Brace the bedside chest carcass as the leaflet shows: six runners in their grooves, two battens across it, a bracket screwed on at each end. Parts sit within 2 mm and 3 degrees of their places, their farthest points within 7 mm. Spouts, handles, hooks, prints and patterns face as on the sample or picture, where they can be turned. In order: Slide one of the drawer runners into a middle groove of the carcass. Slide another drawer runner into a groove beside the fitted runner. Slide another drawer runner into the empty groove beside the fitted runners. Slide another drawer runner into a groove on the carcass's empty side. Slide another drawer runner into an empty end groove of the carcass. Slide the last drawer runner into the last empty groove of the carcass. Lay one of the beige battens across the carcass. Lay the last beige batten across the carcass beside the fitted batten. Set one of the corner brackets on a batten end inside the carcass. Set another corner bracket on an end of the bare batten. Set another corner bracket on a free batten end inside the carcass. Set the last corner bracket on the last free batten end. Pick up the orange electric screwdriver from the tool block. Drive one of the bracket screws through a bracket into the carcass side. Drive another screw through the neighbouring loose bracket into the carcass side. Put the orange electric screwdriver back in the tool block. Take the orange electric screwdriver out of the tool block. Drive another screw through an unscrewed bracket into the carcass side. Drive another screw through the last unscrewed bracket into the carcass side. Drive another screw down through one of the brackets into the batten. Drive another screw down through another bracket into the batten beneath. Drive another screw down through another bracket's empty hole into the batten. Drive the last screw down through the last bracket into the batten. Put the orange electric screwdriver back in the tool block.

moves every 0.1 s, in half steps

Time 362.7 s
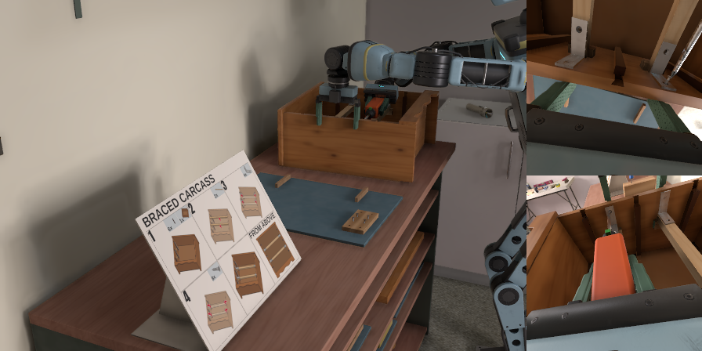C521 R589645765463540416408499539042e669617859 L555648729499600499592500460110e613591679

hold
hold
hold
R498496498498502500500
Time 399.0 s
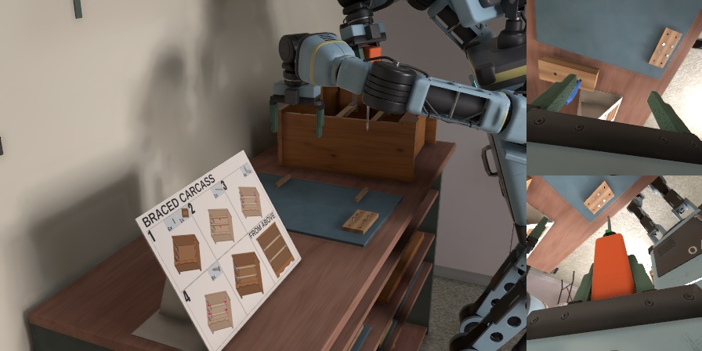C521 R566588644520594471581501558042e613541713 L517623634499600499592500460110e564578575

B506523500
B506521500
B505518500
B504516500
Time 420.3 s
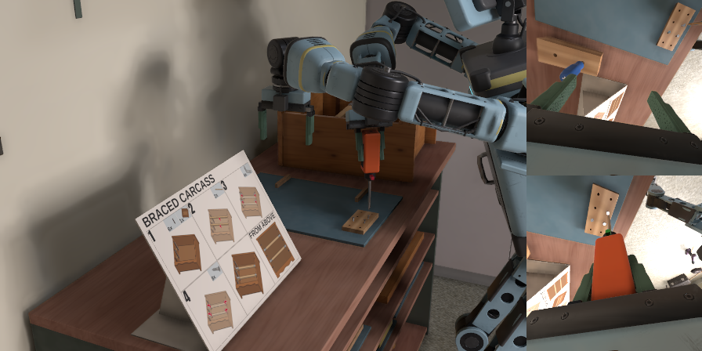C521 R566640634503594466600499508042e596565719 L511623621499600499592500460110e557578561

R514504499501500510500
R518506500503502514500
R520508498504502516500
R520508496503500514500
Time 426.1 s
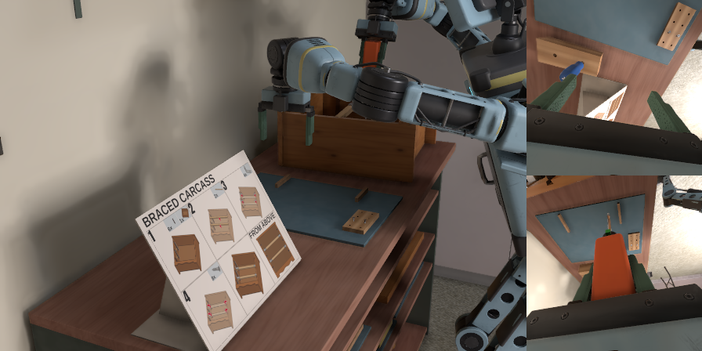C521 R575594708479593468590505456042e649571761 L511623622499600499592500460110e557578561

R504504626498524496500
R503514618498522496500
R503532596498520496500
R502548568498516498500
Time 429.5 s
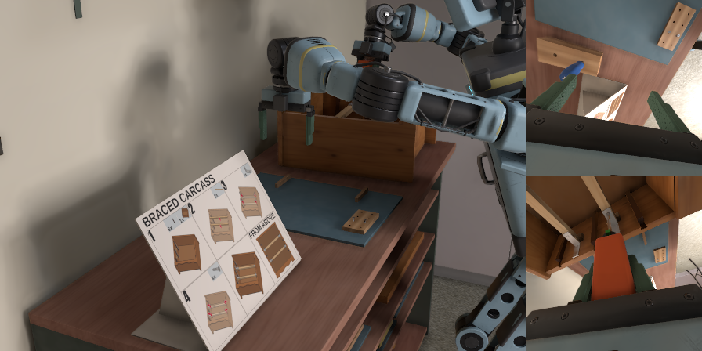C521 R576614738475592469578500437042e662588767 L511623621499600499592500460110e557578561

hold
R500502500
R500504500
hold
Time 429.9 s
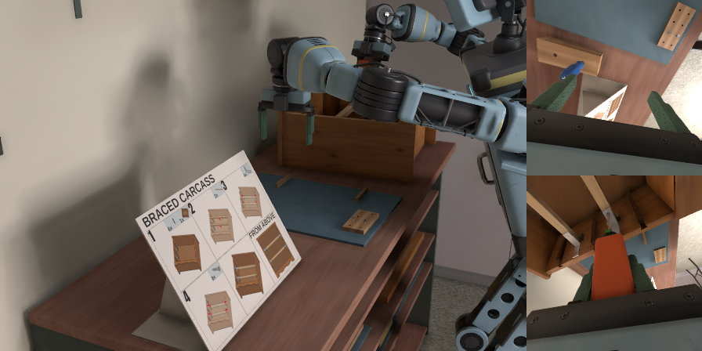C521 R576614738475592469578500437042e662588767 L511623621499600499592500460110e557578561

R500506500
hold
hold
hold
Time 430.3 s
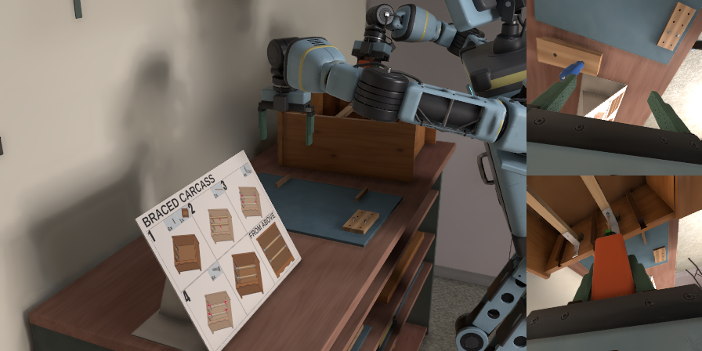C521 R576615738475592469578500437042e662588767 L511623621499600499592500460110e557578561

hold
hold
hold
hold
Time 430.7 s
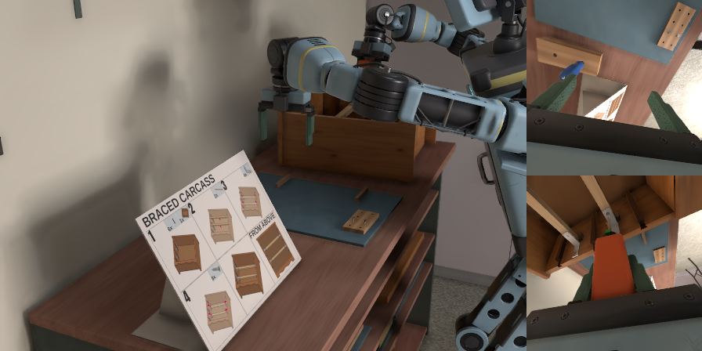C521 R576615738475592469578500437042e662588767 L511623621499600499592500460110e557578561

hold
hold
R500506502
hold
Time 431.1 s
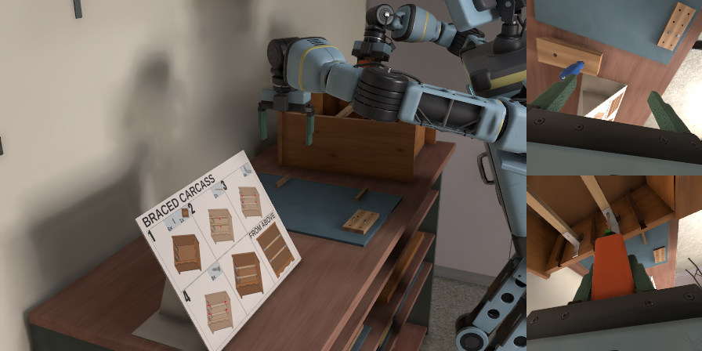C521 R576615738475592469578500438042e662588767 L511623621499600499592500460110e557578561

R500508500
hold
hold
R500510502
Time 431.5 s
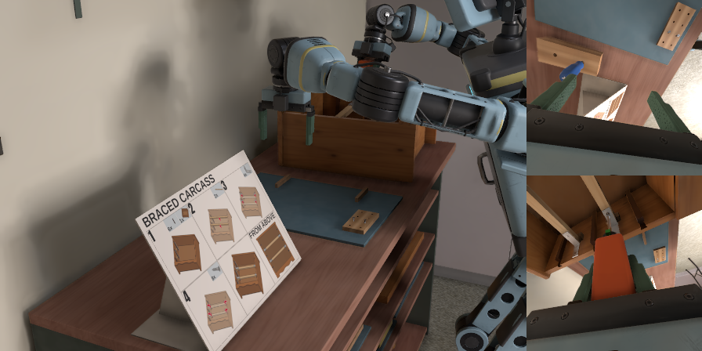C521 R576615738475592469578500437042e662588767 L511623621499600499592500460110e557578561

hold
hold
hold
hold
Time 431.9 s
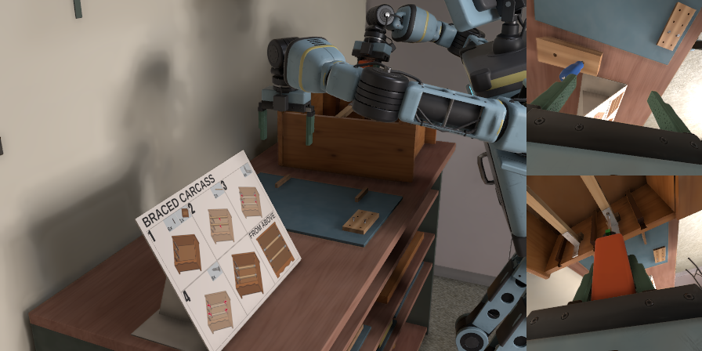C521 R576615738475592469578500438042e662588767 L511623621499600499592500460110e557578561

hold
hold
hold
hold
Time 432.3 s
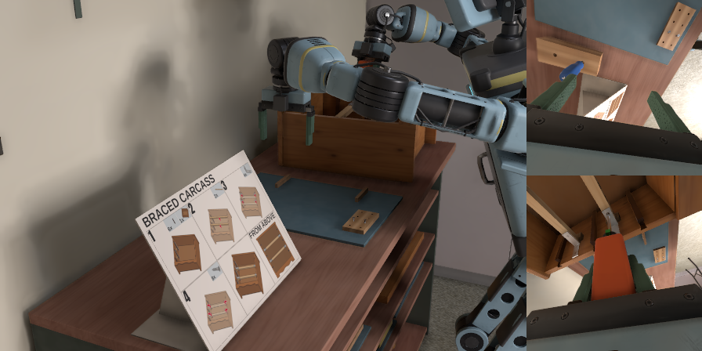C521 R576615738475592469578500438042e662588767 L511623621499600499592500460110e557578561

hold
R498512500
R498516500
R498520500
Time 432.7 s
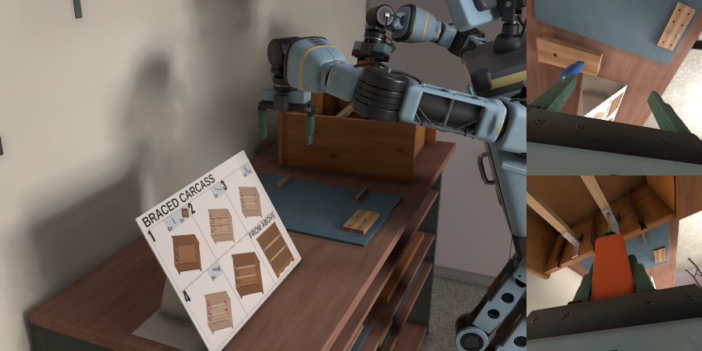C521 R576615738475592469578500438042e662588767 L511623621499600499592500460110e557578561

R498522500
R498522502500502498500
R498522502
R498524502
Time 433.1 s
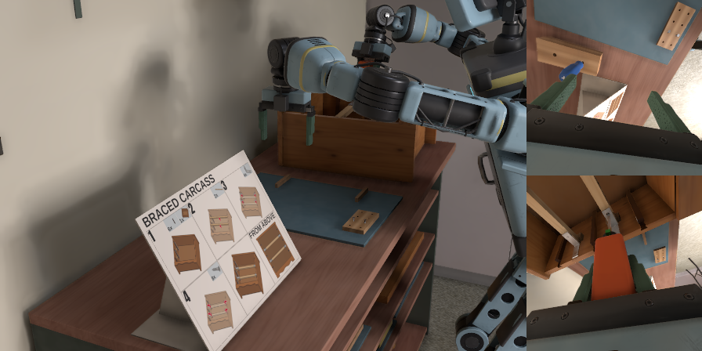C521 R576615738475592469578500437042e662588767 L511623621499600499592500460110e557578561

hold
R498524500
R498524500
hold
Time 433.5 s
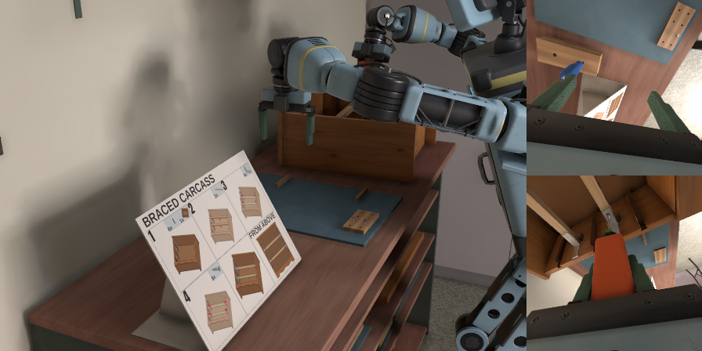C521 R576616738475592469578500437042e662589767 L511623621499600499592500460110e557578561

R498524500
hold
R498524502
R498524502
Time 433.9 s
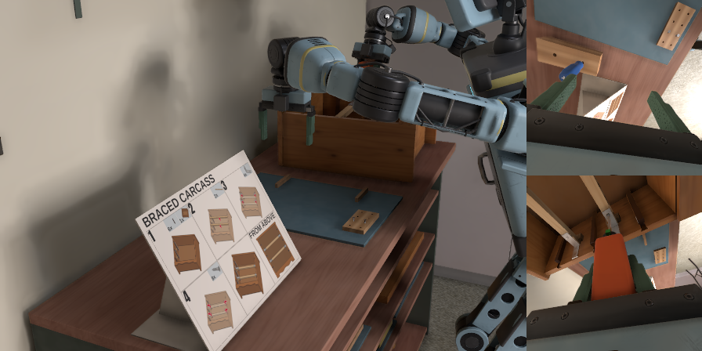C521 R576616738475592469578500438042e662589767 L511623621499600499592500460110e557578561

R498524500
R498524500
R498524500
R498526502
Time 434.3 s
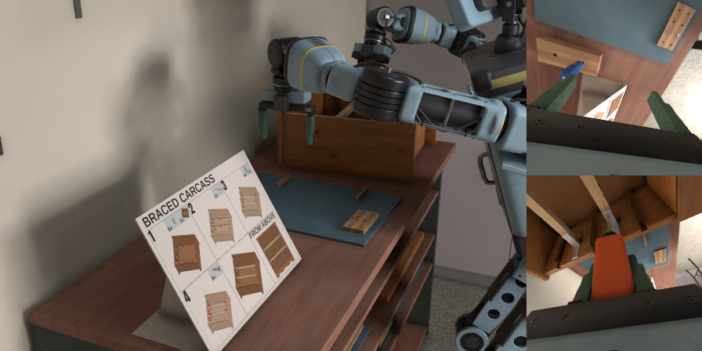C521 R576616738475592469578501438042e662589767 L511623621499600499592500460110e557578561

hold
hold
R498526500
hold
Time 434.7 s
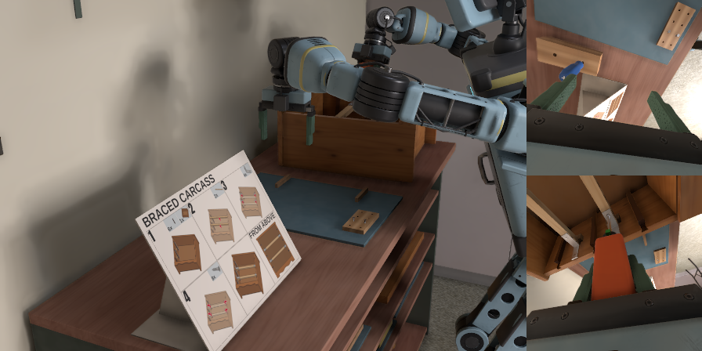C521 R576617738475592469578501438042e663589767 L511623621499600499592500460110e557578561

hold
hold
hold
hold
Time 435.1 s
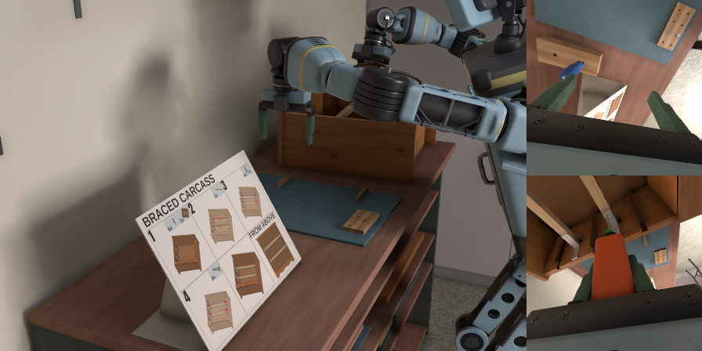C521 R576617738475592469579501438042e663589767 L511623621499600499592500460110e557578561

hold
hold
R498512502
R498504502
R500502502
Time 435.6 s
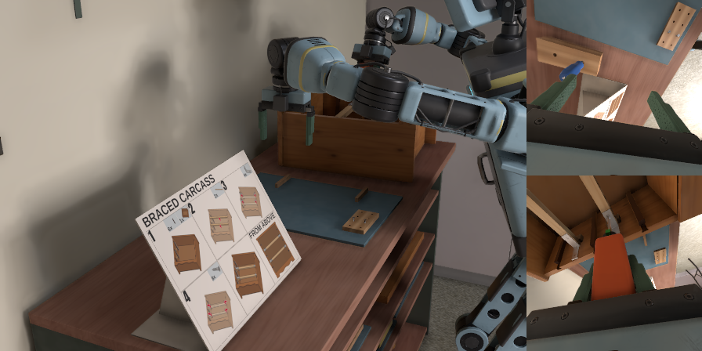C521 R576617738475592469578500438042e662589767 L511623621499600499592500460110e557578561

hold
R502498500
R500492500
R500476500
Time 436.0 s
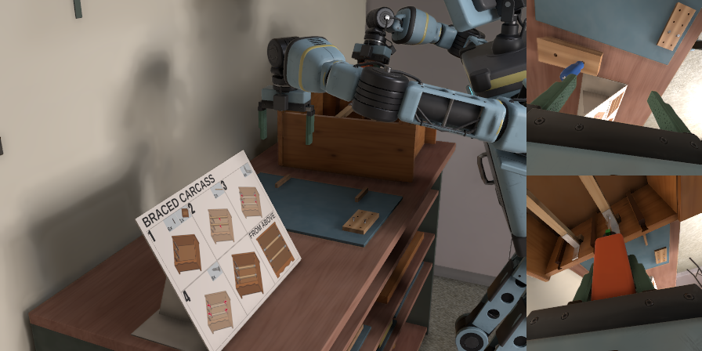C521 R576617738475592469578500437042e663589767 L511623621499600499592500460110e557578561

R500460500502496500500
R500444500507484505500
R500432500511470511500
R498424496516452519500
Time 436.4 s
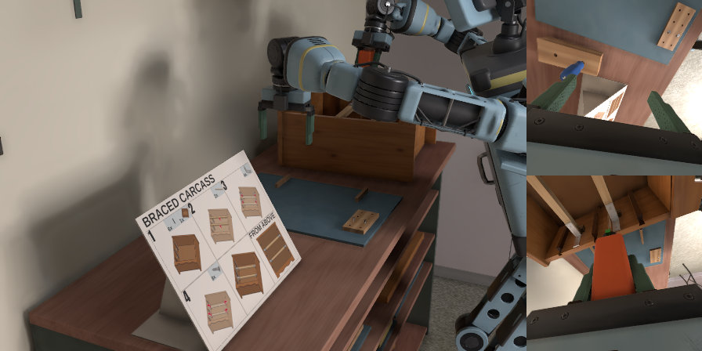C521 R576605738475592471585506447042e660585766 L511623621499600499592500460110e557578561

R497426492522436522500
R496440480527426526500e481468492
R493456465527420526500e481470492
R491474445529418525500e479476492
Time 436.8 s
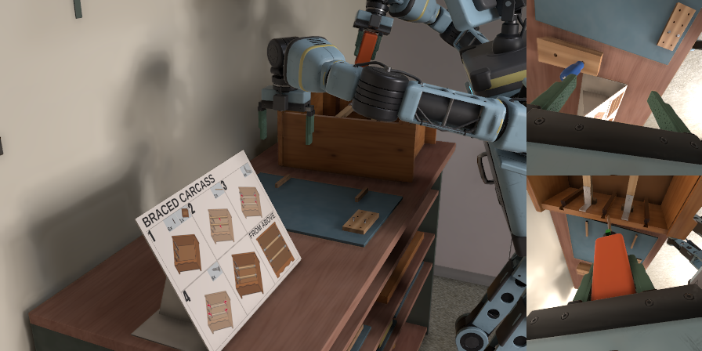C521 R575591734474593473596528501042e655578764 L511623622499600499592500460110e557578561

R489490431529418525500
R489496423529418525500
R488496421529418525500
R488500419528418523500
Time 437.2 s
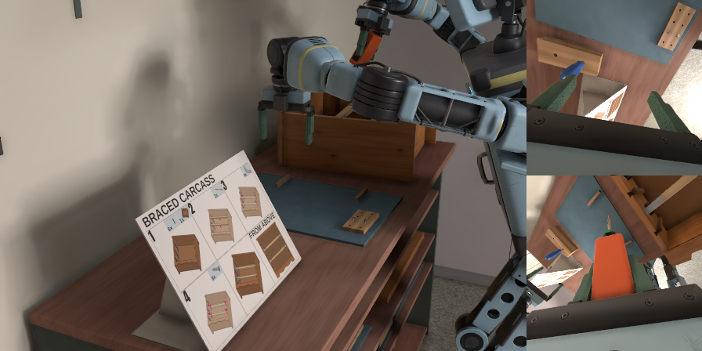C521 R573590717472593477569536563042e649575762 L511623622499600499592500460110e557578561

R488500419528418521500e462474483
R488498419528416521500e460472480
R488498421530416521500e456476478
R488500421530418521500e449476473
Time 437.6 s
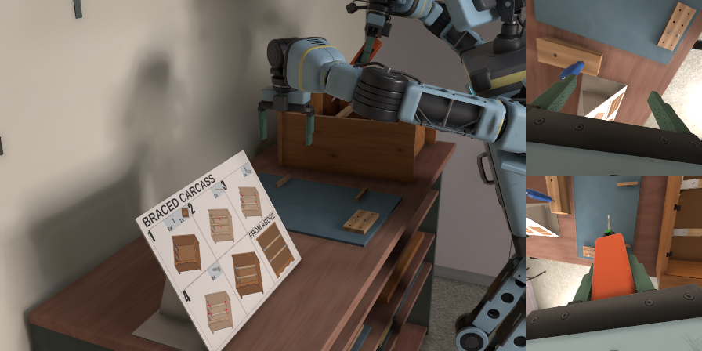C521 R570590700471594480510524597042e639569758 L511624621499600499592500460110e557578561

R488498421530418521500e449476471
R488504421530416519500e447478467
R489508423530416517500
R489518427530416517500
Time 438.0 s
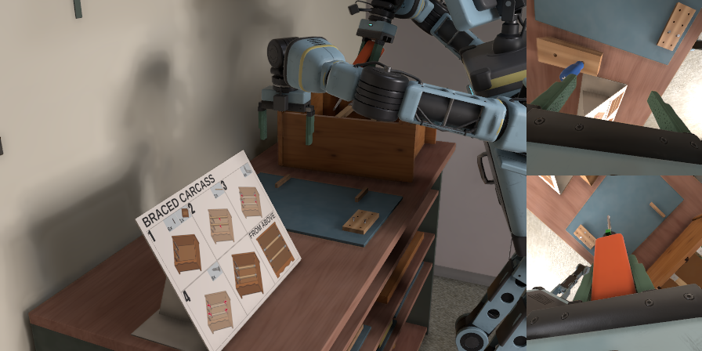C521 R567591682470594483448498585042e627564751 L511623621499600499592500460110e557578561

R490528433530416517500
R492542436530418517500e451504469
R492548438532418515500e453502466
R492550440532416515500e451510467
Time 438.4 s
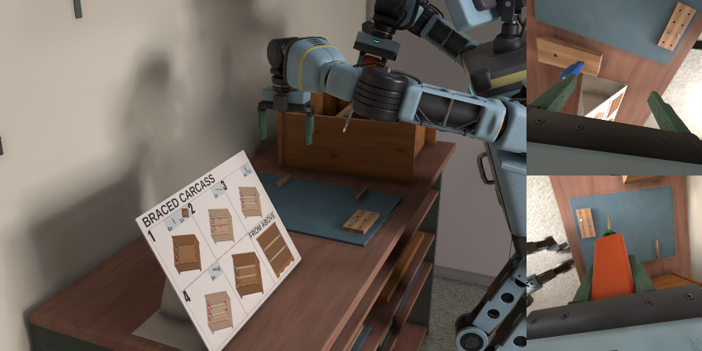C521 R565600667468594486410475534042e615565743 L511623622499600499592500460110e557578561

R492552440531416513500e450510461
R492554440531416513500e449510455
R492554440533416513500e447514453
R492548440531416513500e449510451
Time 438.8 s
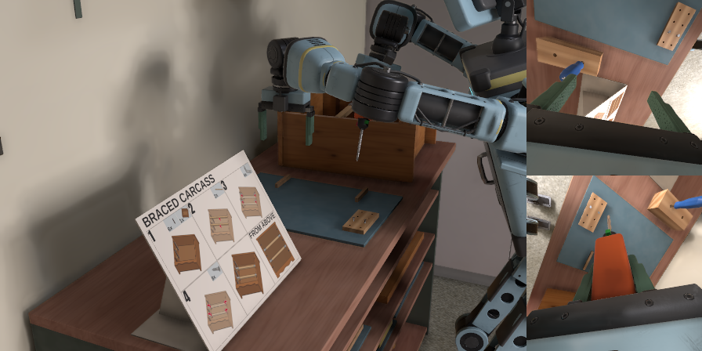C521 R563612654467594490412466466042e604567733 L511623622499600499592500460110e557578561

R492554440531416509500e455514446
R492552440533416509500
R492550440533418511500
R493558442533418507500
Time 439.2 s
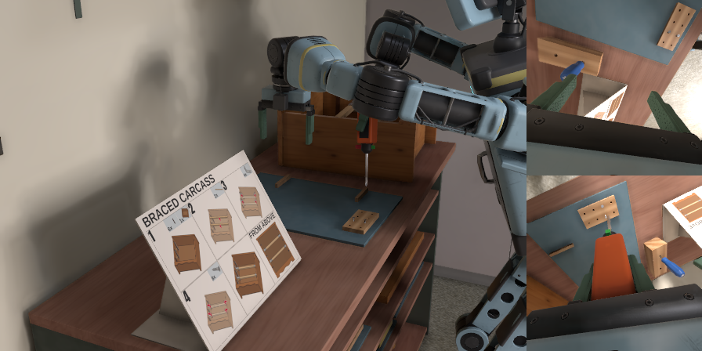C521 R561624641467594493454478414042e594571720 L511623621499600499592500460110e557578561

R493552444531422507500
R494550454525436506500
R497548466518452504500
R498538480512470503500e488510475
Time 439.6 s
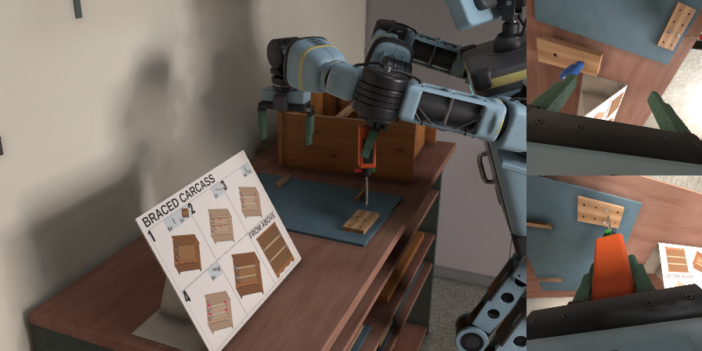C521 R560636630466594496502496400042e587576709 L511623621499600499592500460110e557578561

R499526492506484501500e495502486
R500514498e498504496
hold
hold
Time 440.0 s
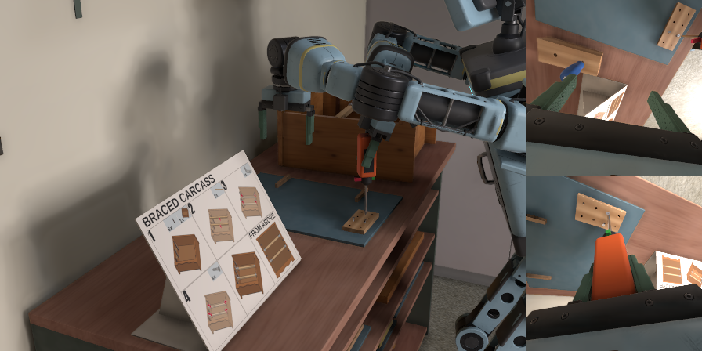C521 R559640629466594496509499400042e586577707 L511623621499600499592500460110e557578561

hold
hold
R504500500500500502500
R510502497503500506500
R518502494505500510500
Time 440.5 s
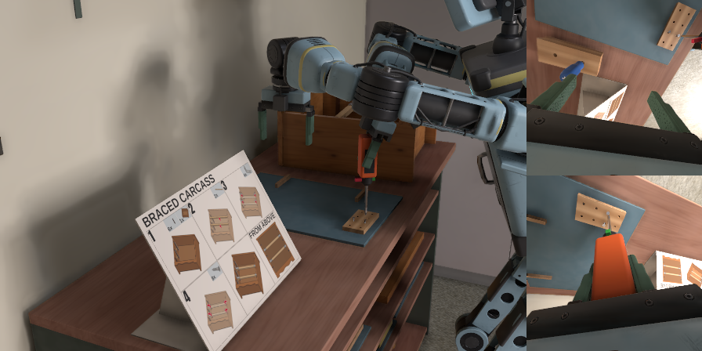C521 R560640629464593497509500400042e586576707 L511623622499600499592500460110e557578561

R522504494505500514500
R521506492505500514500
R520508494505500514500
R514508497505500510500
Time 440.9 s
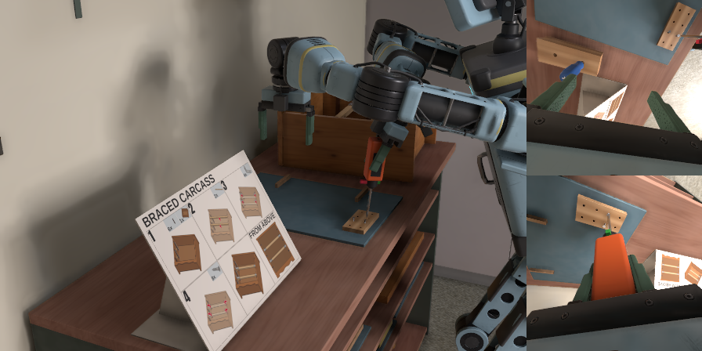C521 R565642628454589501509505400042e586574702 L511623621499600499592500460110e557578561

R508504497503500506500
hold
R502500500
R500500500
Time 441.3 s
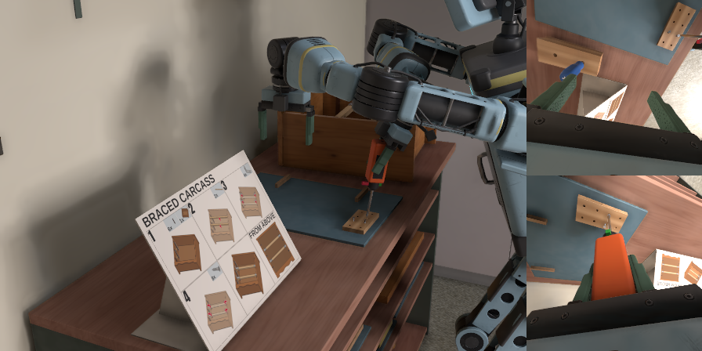C521 R565643627452588501508506401042e586574701 L511623621499600499592500460110e557578561

hold
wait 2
R502494500
R502488500
R502482500
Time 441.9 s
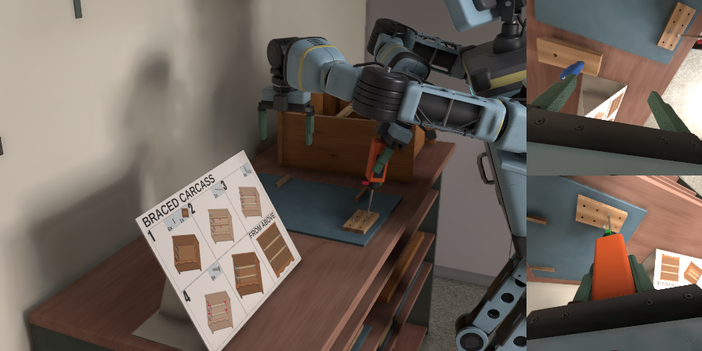C521 R566642627452588501509506401042e586574701 L511623621499600499592500460110e557578561

R504482500
R502484500
R502488500
hold
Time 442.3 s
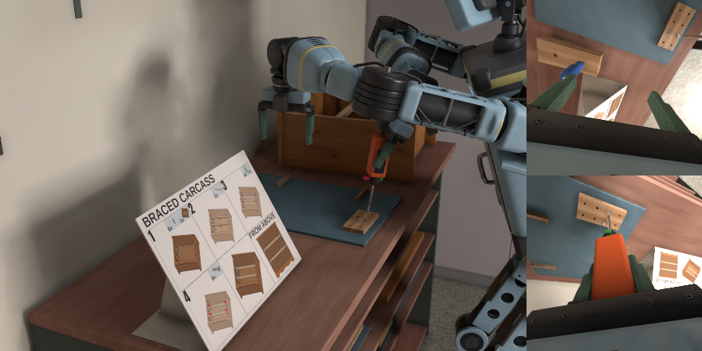C521 R566639627452588501509506401042e586572701 L511623621499600499592500460110e557578561

hold
hold
R500502500
R498508500
R498512498
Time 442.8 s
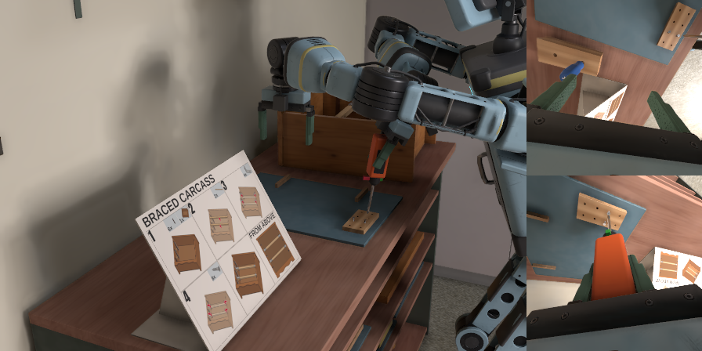C521 R566640627452588501509506401042e586572701 L511623621499600499592500460110e557578561

R496514498
R496514500
R498510500
hold
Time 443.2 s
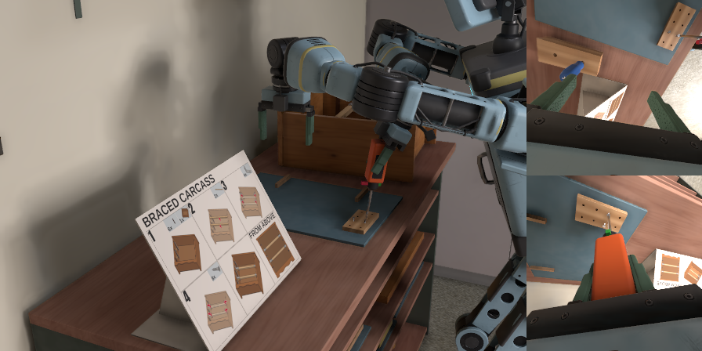C521 R565643627452588501508506401042e585574701 L511623621499600499592500460110e557578561

hold
R500498500
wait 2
R500500502
R498502500
R498502500
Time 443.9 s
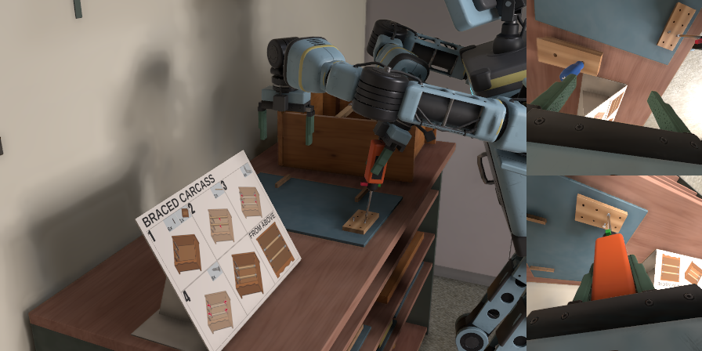C521 R565643627452588501508506401042e585575701 L511623621499600499592500460110e557578561

hold
R500500500
R500500500
R500500500
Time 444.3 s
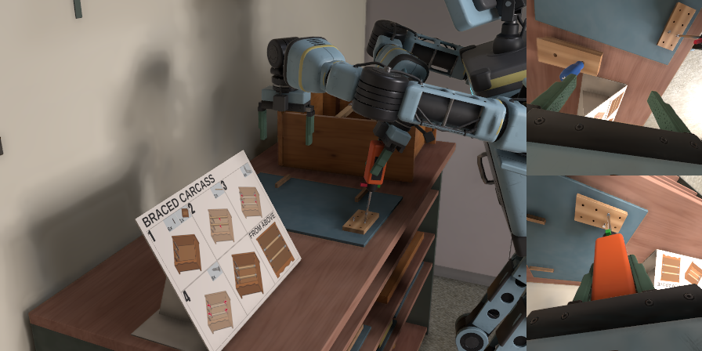C521 R564644627452588501509506401042e585575701 L511623621499600499592500460110e557578561

R500500500
R500500500
hold
hold
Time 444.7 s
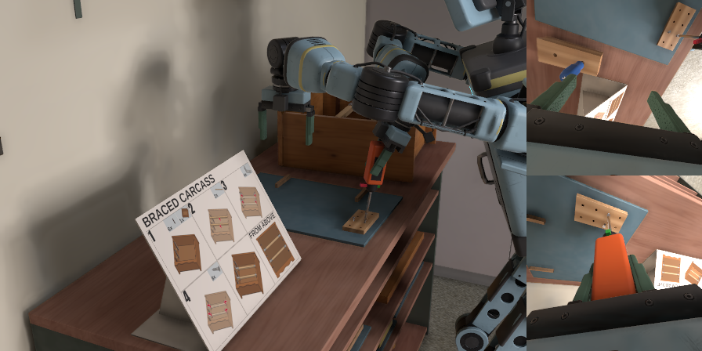C521 R564644627452588501509506401042e585575701 L511623621499600499592500460110e557578561

R500500500
R500502500
hold
hold
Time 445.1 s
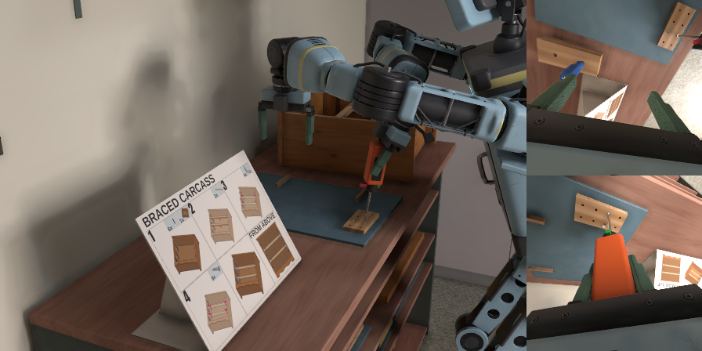C521 R564644627452588501508506401042e585575701 L511623621499600499592500460110e557578561

R498502500
hold
R500504500
hold
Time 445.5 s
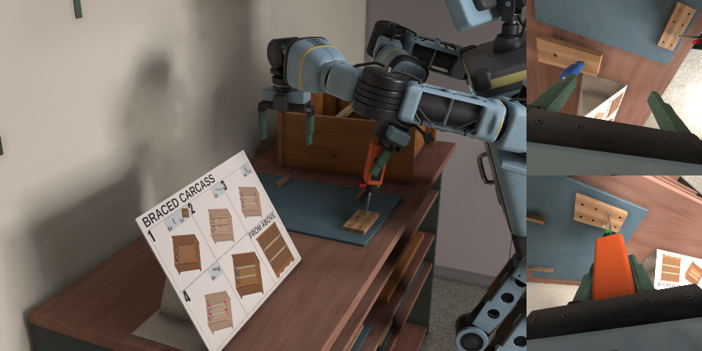C521 R564644627452588501508506401042e585575700 L511623621499600499592500460110e557578561

R500504502
hold
hold
hold
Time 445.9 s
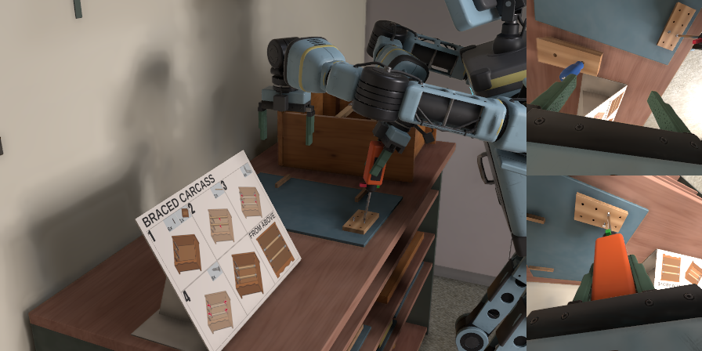C521 R564644627452588502509506401042e585575701 L511623621499600499592500460110e557578561

hold
hold
hold
hold
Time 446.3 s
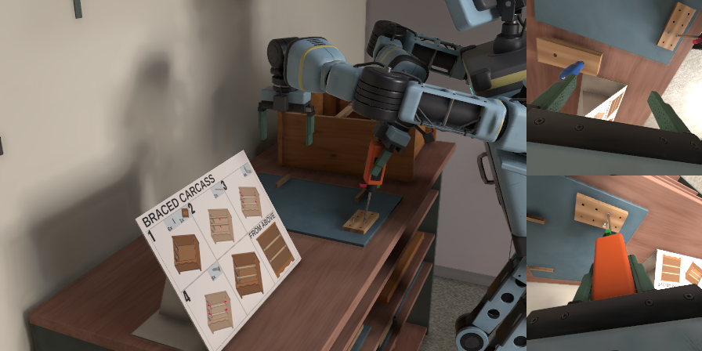C521 R564644627452588502509507401042e585575701 L511623621499600499592500460110e557578561

hold
hold
R500500500
R502494500
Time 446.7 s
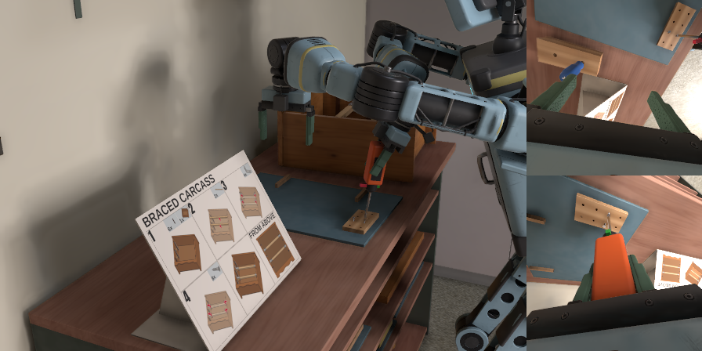C521 R564644627452588502509507401042e585575701 L511623621499600499592500460110e557578561

R502482498
R502468498
R504462500
R502464500
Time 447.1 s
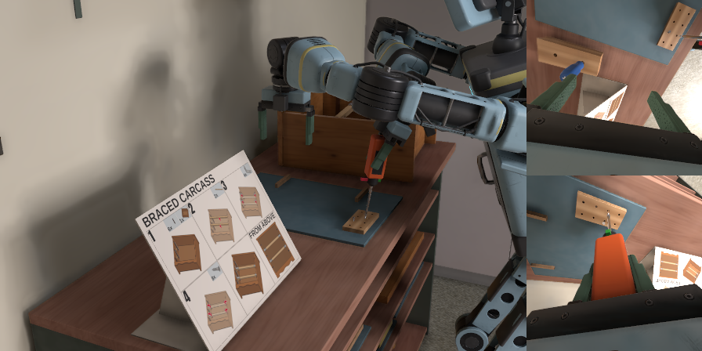C521 R565639627452588501508506401042e586572701 L511623621499600499592500460110e557578561

R500478500
hold
hold
hold
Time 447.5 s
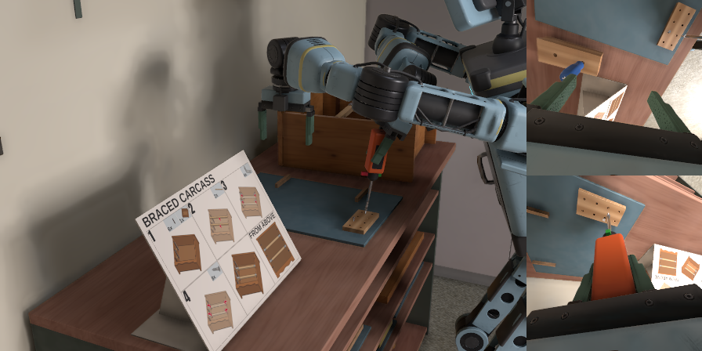C521 R565636627452588502508506401042e587571701 L511623621499600499592500460110e557578561

R501492514500502500500
R503484530498506500500
R505472556498510498500
R506462580498514496500e535478573
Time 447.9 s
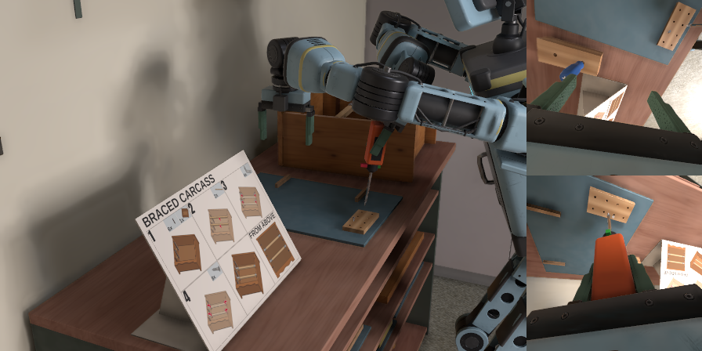C521 R565632636453588503503505400042e589569708 L511623621499600499592500460110e557578561

R508450602498520496500e549476592
R509444614498524496500e560480603
R509444620497524494500e572488604 Le500502500
R507440620495524494500e582490599
